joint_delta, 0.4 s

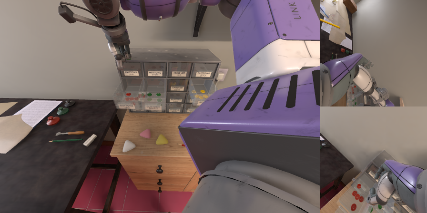R joints -24 134 54 108 -94 83 -92, 493 -245 335, -1 -1 -100, 82 -57 0, 17, tips 17 24 107, 17 69 107, 6 44 74, -10 41 66. L joints 108 51 -20 140 -99 84 -18, 315 73 598, 30 -95 10, -91 -25 34, 96, tips 15 12 123, 21 -106 124, 4 -106 125, -13 -107 122. Torso joints 503. Camera 102 -59 499, 52 -53 -67, -71 -71 0

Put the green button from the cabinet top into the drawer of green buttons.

R491429514430491406254499t500500500i500500500m500500500r500500500 L503499500499501501500500
